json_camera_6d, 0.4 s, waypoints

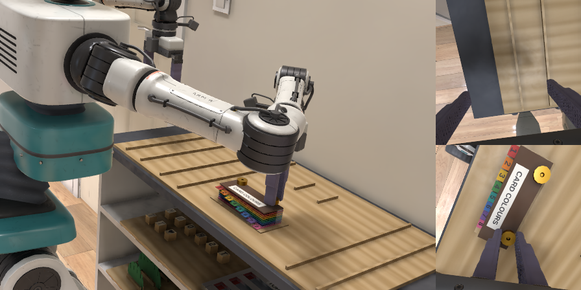R 123 113 1248, -11 93 35, 58 -23 78, 23. L -162 -142 1590, -11 93 35, 59 35 -73, 128. Base. Camera 1399, 11 -93 -35
{"right": {"position": [0.123, 0.113, 1.248], "rotation": [-0.809, -0.287, 0.513, 0.578, -0.226, 0.784], "gripper": 0.023}, "left": {"position": [-0.162, -0.142, 1.590], "rotation": [0.803, -0.127, 0.582, 0.586, 0.347, -0.733], "gripper": 0.128}, "base": [0.000, 0.000, 0.000]}

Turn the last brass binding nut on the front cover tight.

{"right": {"position": [0.123, 0.113, 1.248], "rotation": [-0.097, -0.360, 0.928, 0.989, 0.070, 0.131], "gripper": 0.019}, "left": {"position": [-0.162, -0.142, 1.590], "rotation": [0.803, -0.127, 0.582, 0.586, 0.346, -0.732], "gripper": 0.128}, "base": [0.000, 0.000, 0.000]}
